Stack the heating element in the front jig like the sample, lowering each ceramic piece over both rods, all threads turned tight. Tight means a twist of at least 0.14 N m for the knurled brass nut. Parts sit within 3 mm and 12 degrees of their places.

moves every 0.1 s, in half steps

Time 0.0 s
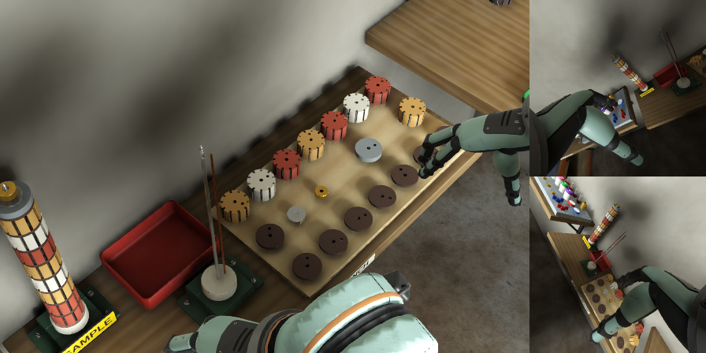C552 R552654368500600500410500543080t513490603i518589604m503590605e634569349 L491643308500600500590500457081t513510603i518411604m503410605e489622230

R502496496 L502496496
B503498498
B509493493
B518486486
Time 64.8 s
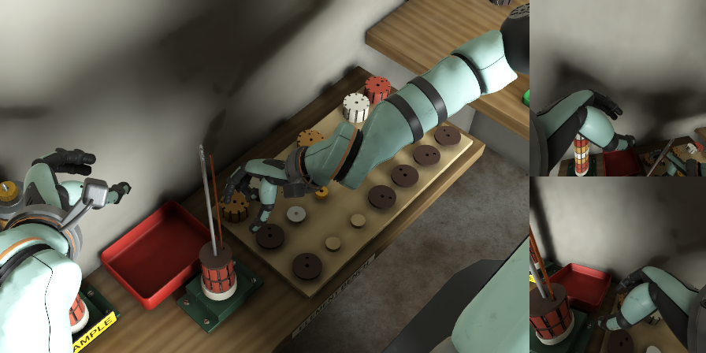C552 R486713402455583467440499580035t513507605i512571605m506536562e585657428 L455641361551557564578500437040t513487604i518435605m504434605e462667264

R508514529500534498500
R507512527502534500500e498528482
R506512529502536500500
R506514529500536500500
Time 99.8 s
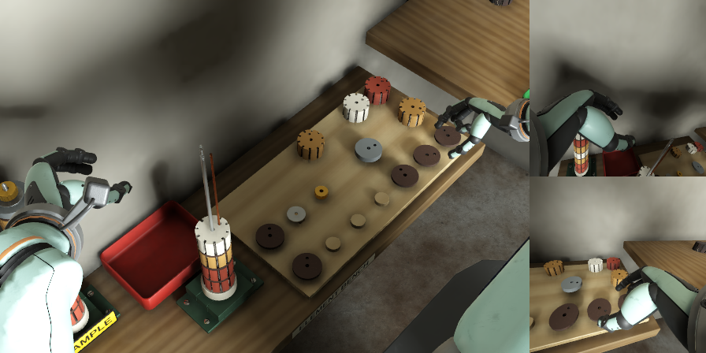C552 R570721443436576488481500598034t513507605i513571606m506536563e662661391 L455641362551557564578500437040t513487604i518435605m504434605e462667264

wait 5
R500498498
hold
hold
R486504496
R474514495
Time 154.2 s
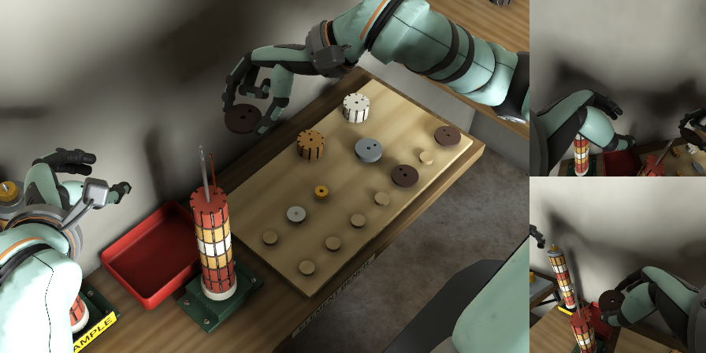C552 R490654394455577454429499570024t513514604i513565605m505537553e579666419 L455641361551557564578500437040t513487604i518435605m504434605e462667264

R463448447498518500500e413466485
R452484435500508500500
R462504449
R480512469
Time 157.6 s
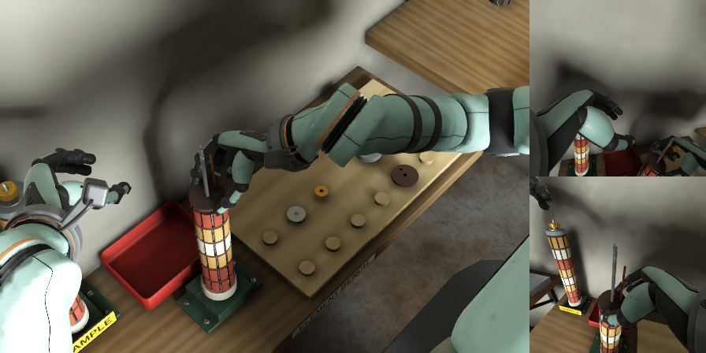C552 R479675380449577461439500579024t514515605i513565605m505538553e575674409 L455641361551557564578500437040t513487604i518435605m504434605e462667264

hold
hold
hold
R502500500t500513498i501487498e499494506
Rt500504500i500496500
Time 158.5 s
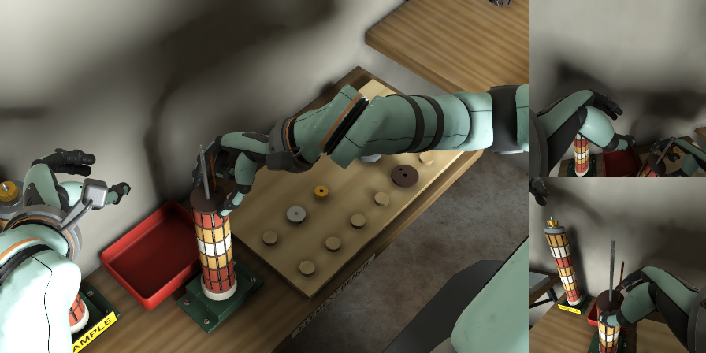C552 R480675381449577461439500579028t514512605i513567605m505538553e578674411 L455641361551557564578500437040t513487604i518435605m504434605e462667264

R553504545500502500500t500494500i500505500m500499501
R563510559500504500500t499495500i500504500m500499504
R562522566500508500500m500500505e583494527
R555534574500512500500i499501500m500500505
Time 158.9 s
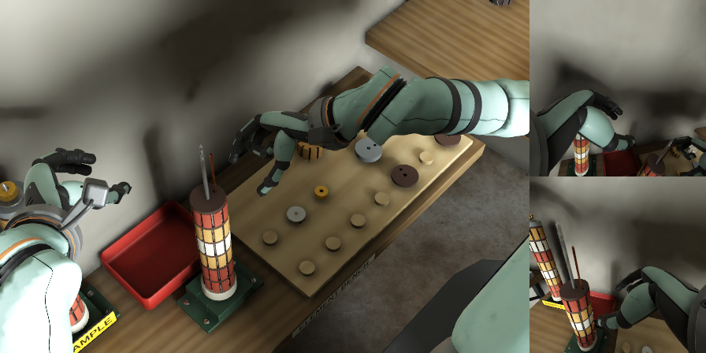C552 R492679393448576462442500581034t514508605i513571605m505537556e593674416 L455641361551557564578500437040t513487604i518435605m504434605e462667264

R553540575500512500500m500500505
R553540575500512500500m500499504
R551540575500512500500m500499503
R551540575500512500500m500500502e568484505
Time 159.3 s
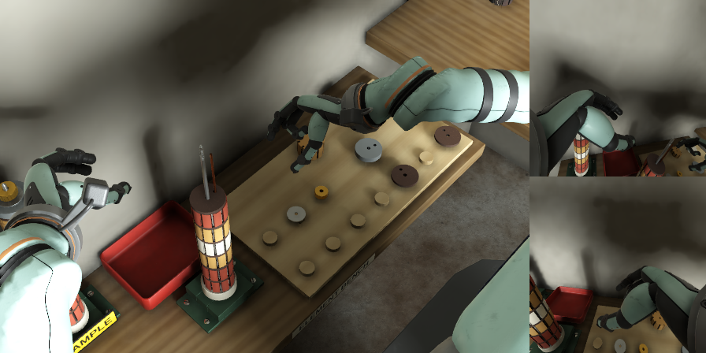C552 R503688411444576467449500586035t513507605i512572605m505537561e612672418 L455641361551557564578500437040t513487604i518435605m504434605e462667264

R553540575502514500500e562482504
R553540575502514500500m500500501
R551540575500512500500
R551540575500512500500
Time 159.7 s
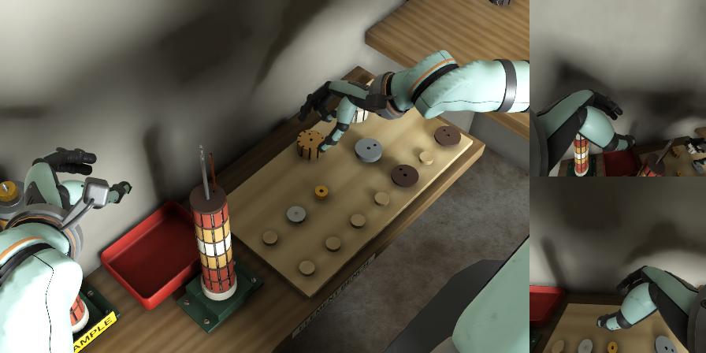C552 R513696426442576472457500590035t513507605i512572605m505537562e625668418 L455641362551557564578500437040t513487604i518435605m504434605e462667264

R551540573500514500500
R551540573500514500500
R551540575500514498500
R551538575502512498500e520484503
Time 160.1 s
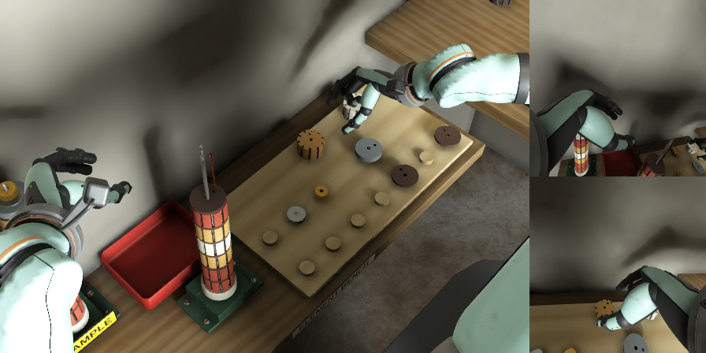C552 R526707445439576478467501594035t513507605i512572605m505537562e633665417 L455641362551557564578500437040t513487604i518435605m504434605e462667264

R553540573502512500500e516486502
R551540573500514500500e510492501
R549538571500514500500e504494502
R546534566500512500500
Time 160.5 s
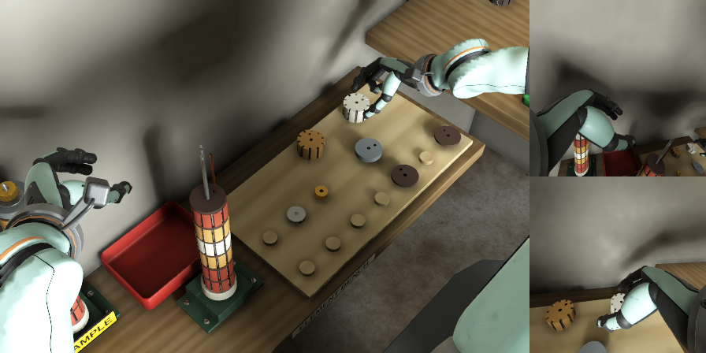C552 R537717462437576484476500597035t513507605i512572605m505537562e635662418 L455641362551557564578500437040t513487604i518435605m504434605e462667264

R534526549502508500500
R520514531502506500500
R510504513
hold
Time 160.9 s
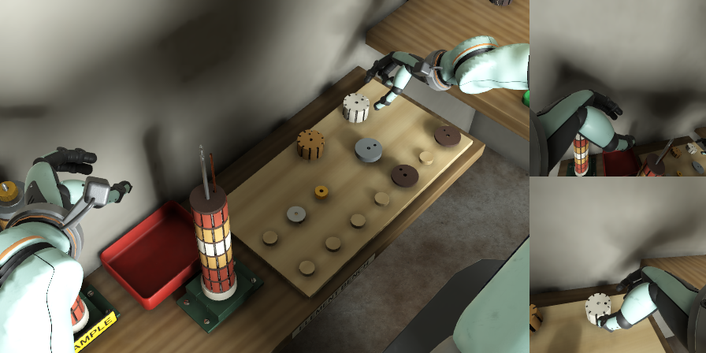C552 R542721470436576487480500598035t513507605i512572605m505537562e635662419 L455641362551557564578500437040t513487604i518435605m504434605e462667264

hold
hold
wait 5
R498496498
hold
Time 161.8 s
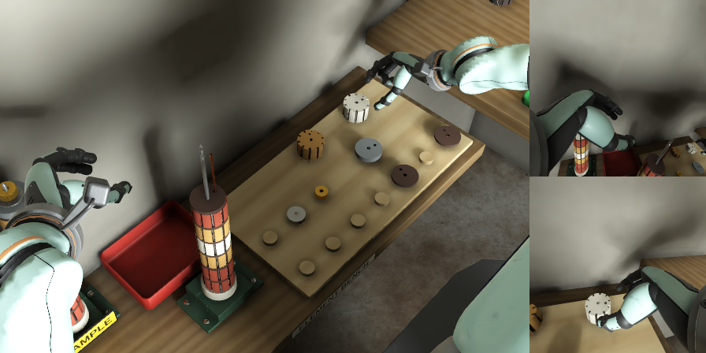C552 R542721470437576488481500598035t513507605i512572605m505537562e635662418 L455641362551557564578500437040t513487604i518435605m504434605e462667264

hold
hold
R489500494
R475504493
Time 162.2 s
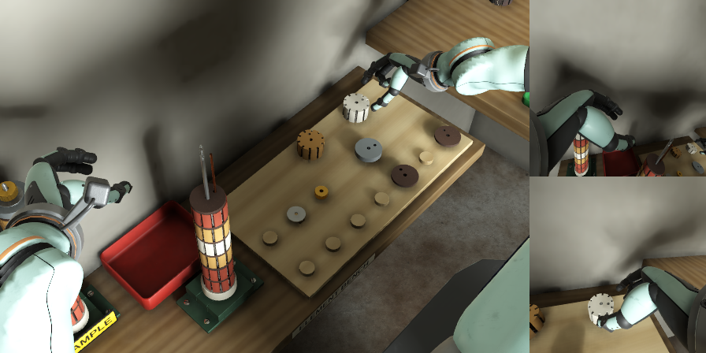C552 R540722470436576488481500598035t513507605i512572605m505537562e634663418 L455641362551557564578500437040t513487604i518435605m504434605e462667264

R471514494
R472524494
R484524496
R496518498
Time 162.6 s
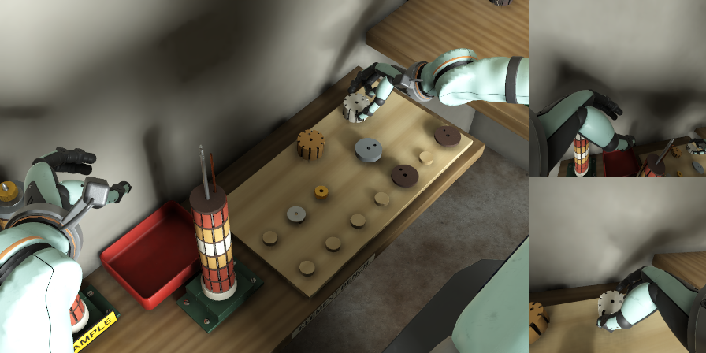C552 R535727469437576487481500598035t513507605i512572605m505537562e628668417 L455641362551557564578500437040t513487604i518435605m504434605e462667264

R500508498
R502500498
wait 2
Rt499501500i500497500
Rt499507500i500492500
Rt499502500i500496500
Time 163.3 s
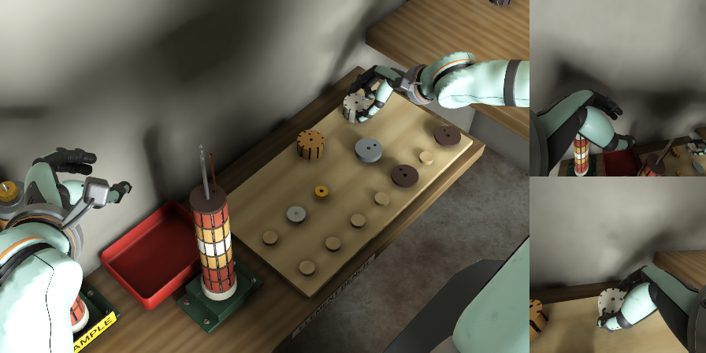C552 R535728469436576488481500598032t513508605i512569605m505537562e628668417 L455641362551557564578500437040t513487604i518435605m504434605e462667264

Rt500505500i500496500m500500499
Rt501511499i501490499m500500497
Rt501517497i502484497
R500492498m500500497
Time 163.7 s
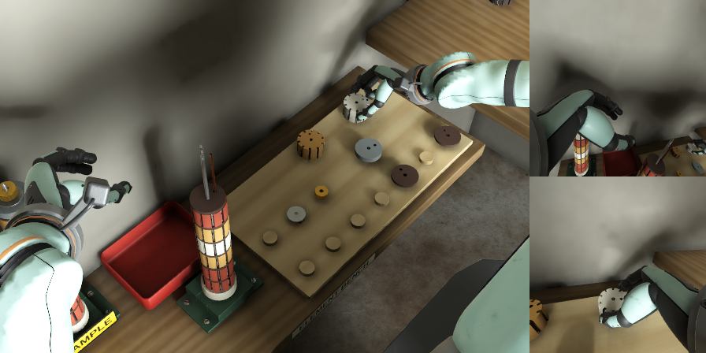C552 R535728469437576488481500598026t513512605i513565605m505537561e628668417 L455641362551557564578500437040t513487604i518435605m504434605e462667264

R500470498t501517497i502482497m500500497
R499446494
R487426474500498500500m500500497
R474412454500496500500t502517497e515476512
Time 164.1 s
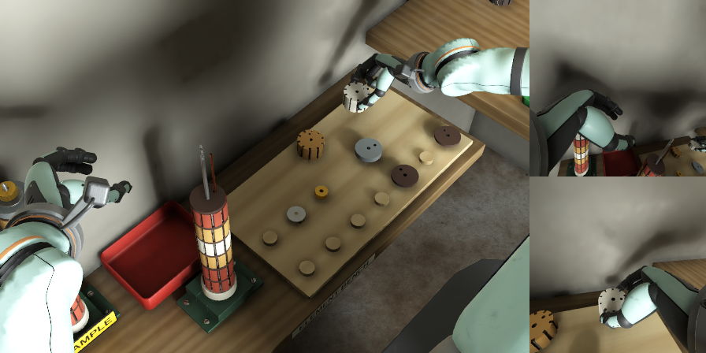C552 R534718467437576487480500598025t512513605i513564606m505537557e631665418 L455641362551557564578500437040t513487604i518435605m504434605e462667264

R463414441500494500500
R458422434500494500500i501483496m500500498
R455424430500494500500
R455424428500492502500
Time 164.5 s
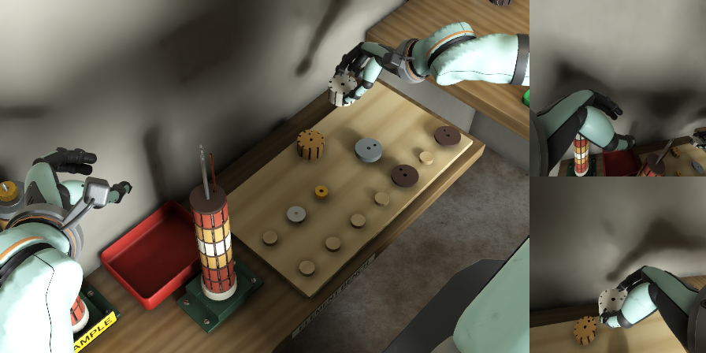C552 R525700453438577485477500597025t512513605i512564605m505537555e631664419 L455641362551557564578500437040t513487604i518435605m504434605e462667264

R457426428500492502500m500501498
R457426430500494500500e463498517
R457424430500494500500
R457426430498492500500
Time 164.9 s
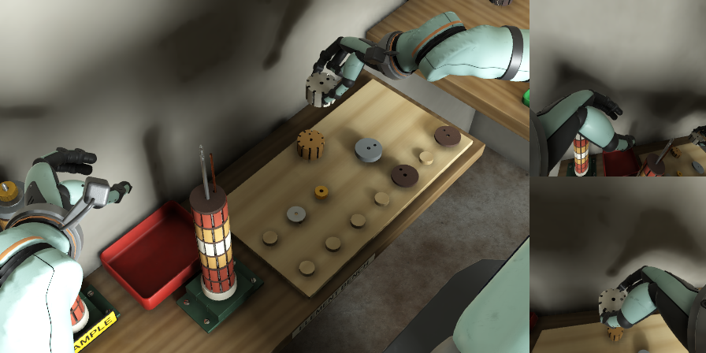C552 R516686439438577483473499596026t512513605i512564605m505538553e623664422 L455641362551557564578500437040t513487604i518435605m504434605e462667264

R457426430498492502500
R457426430500494502500
R457426430500494500500
R459426430500492500500e413484517
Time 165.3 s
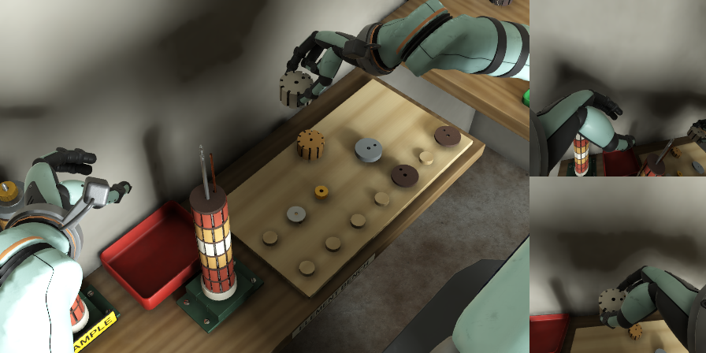C552 R505668421439576479467500595026t513513605i512564605m505538553e607664425 L455641362551557564578500437040t513487604i518435605m504434605e462667264

R458424432500492500500
R458424432500494500500
R459424430500494500500
R457428428500494500500
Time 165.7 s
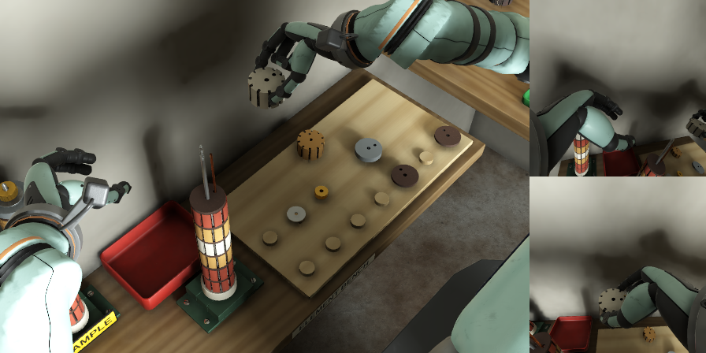C552 R497654408440576476463500593026t513513605i512564605m505538553e585658427 L455641362551557564578500437040t513487604i518435605m504434605e462667264

R455432428500494502500
R455440424500494502500
R452464419
R452490419500498500500
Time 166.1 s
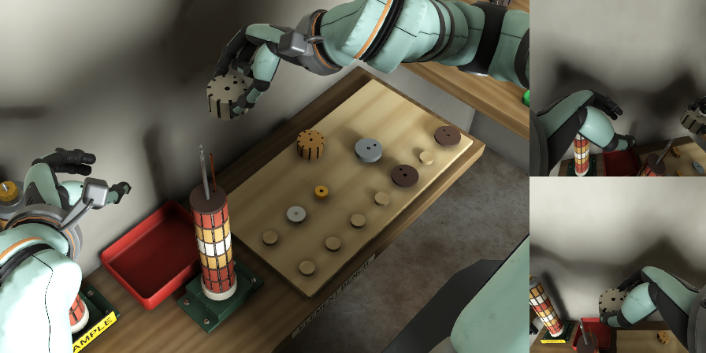C552 R484641389441576474459499591026t513513605i512564605m505538553e563650422 L455641361551557564578500437040t513487604i518435605m504434605e462667264

R466506439
R483512463
R494508485
R502502496
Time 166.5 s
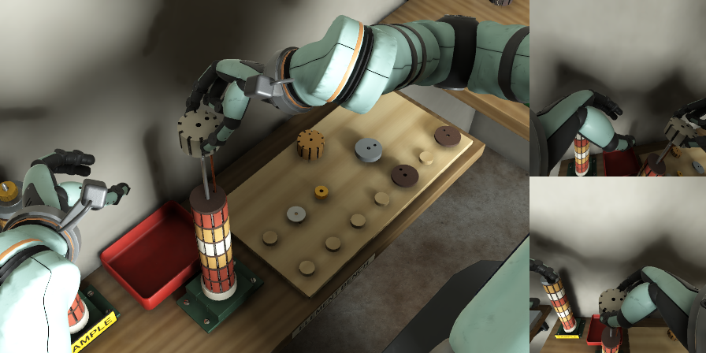C552 R478643380441576474459499591026t513513605i512564605m505538553e556650417 L455641361551557564578500437040t513487604i518435605m504434605e462667264

hold
R504496501
hold
hold
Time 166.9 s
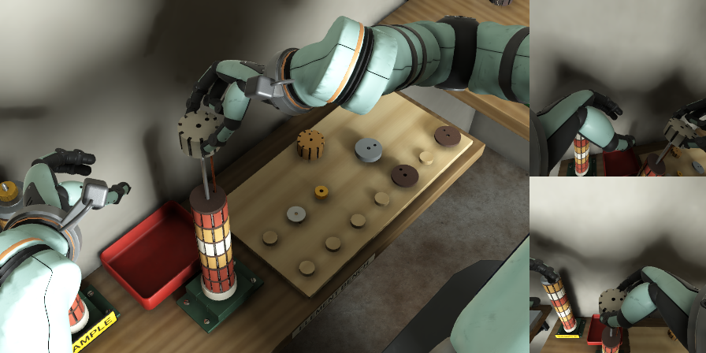C552 R478643380441576474459500591026t513513605i512564605m505538553e556650416 L455641361551557564578500437040t513487604i518435605m504434605e462667264

hold
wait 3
Rt500517497
R506496501
hold
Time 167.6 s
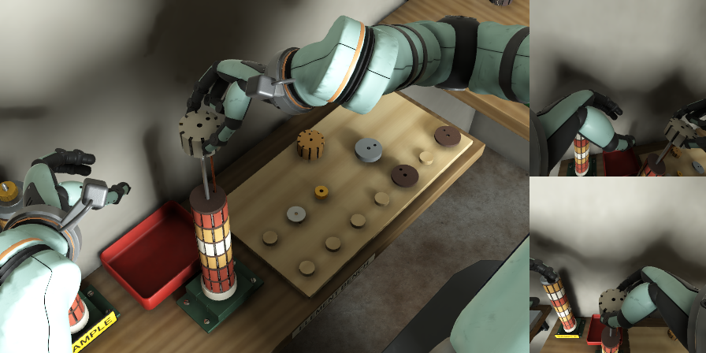C552 R479643380441576474459500591026t512513605i512564605m505538553e556650417 L455641361551557564578500437040t513487604i518435605m504434605e462667264

hold
hold
R502498500500502500500
R502498498500506498500
R502500498500508498500
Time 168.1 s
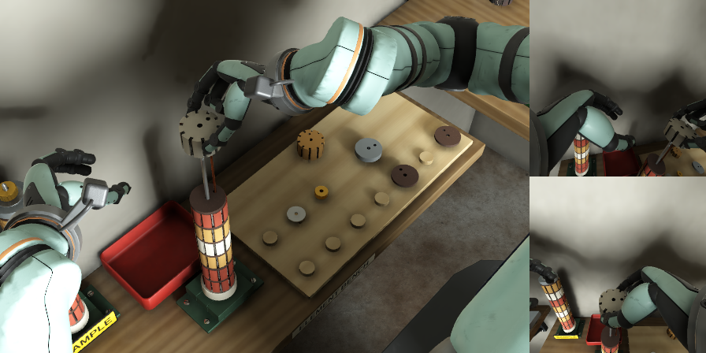C552 R479644380441577475461500592026t511513604i512564605m505538553e555650416 L455641361551557564578500437040t513487604i518435605m504434605e462667264

R502504500
R502508500
R504508501
R504506499
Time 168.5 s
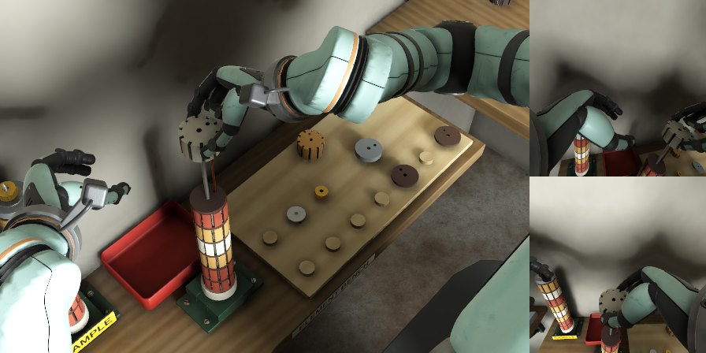C552 R478646380441577476463500593026t511513604i512564605m505538553e555651415 L455641361551557564578500437040t513487604i518435605m504434605e462667264

R504502499
hold
hold
R504510501
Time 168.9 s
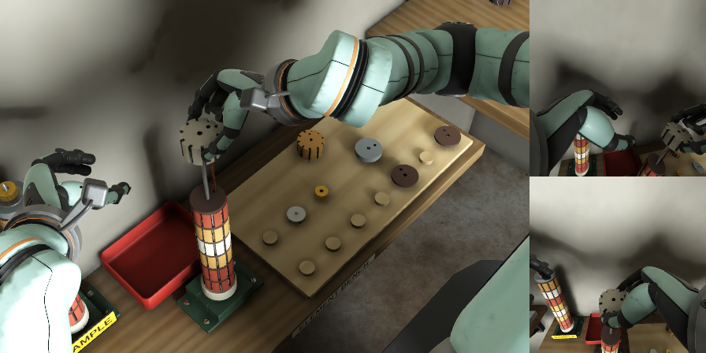C552 R478646380441577476463500593026t511513604i512564605m505538553e556652415 L455641361551557564578500437040t513487604i518435605m504434605e462667264

R504522501
R504526501
R504528501e515526492
R504548501t503517497e523548481
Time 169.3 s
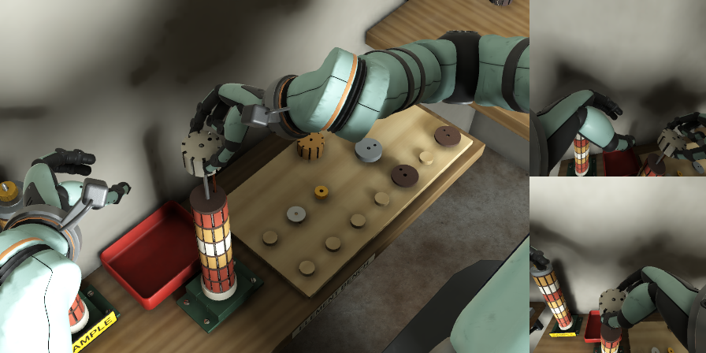C552 R478652380441577476463500593026t511513604i512564605m505538553e559656415 L455641361551557564578500437040t513487604i518435605m504434605e462667264

R502566500e531560476
R502564498e530544484
R504552499
R504534501
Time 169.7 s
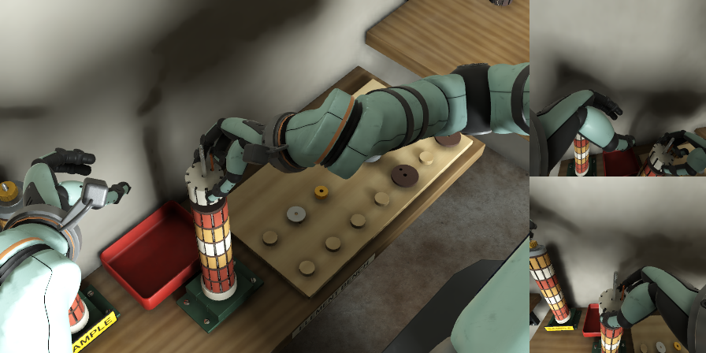C552 R478667380441577476463500593026t513513605i512564605m505538553e565666411 L455641361551557564578500437040t513487604i518435605m504434605e462667264

R504516501500500500500
R504506501
hold
hold
hold
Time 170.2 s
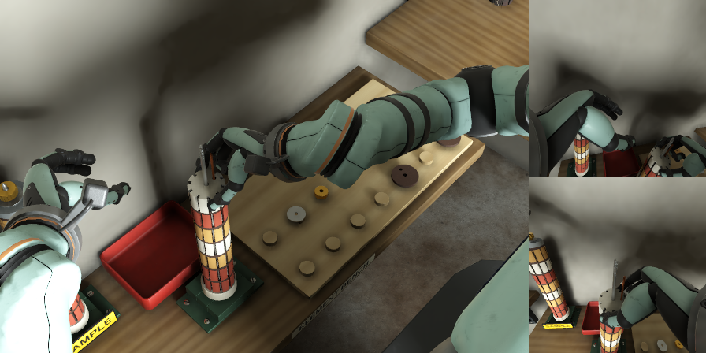C552 R478670380441577476463500593026t513512605i512564605m505538553e566667411 L455641361551557564578500437040t513487604i518435605m504434605e462667264

R502496500t500518497e504528472
Re508558439
Re510562423
Re509556418
